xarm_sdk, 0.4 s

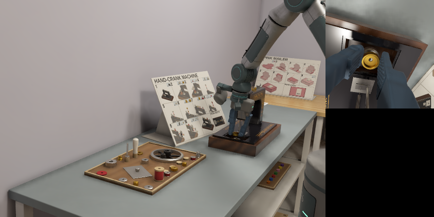R 369 -422 73, 8 -8 -99, 91 -39 11, 28. Base. Camera 498 1157 521, 10 -97 -23, -99 -11 5
arm.set_servo_cartesian([368.7, -422.0, 73.0, 173.9, 2.4, 66.5])
arm.set_gripper_position(260)
base.move(0.0, 0.0, 0.0)

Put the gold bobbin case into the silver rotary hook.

arm.set_servo_cartesian([365.6, -428.2, 67.2, 173.9, 2.4, 66.5])
arm.set_gripper_position(242)
